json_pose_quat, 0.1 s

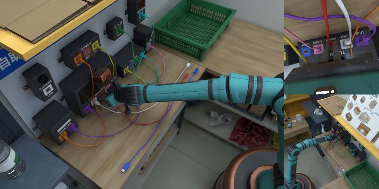R 998 71 54, 80 -13 -59, 16 99 0, 11. Camera 551 615 906, 26 -57 -78, -91 -42 0
{"arm": {"position": [0.998, 0.071, 0.054], "rotation": [0.450, 0.071, 0.889, -0.036], "gripper": 0.011}}

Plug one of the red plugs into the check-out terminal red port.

{"arm": {"position": [0.999, 0.069, 0.054], "rotation": [0.451, 0.076, 0.888, -0.037], "gripper": 0.030}}
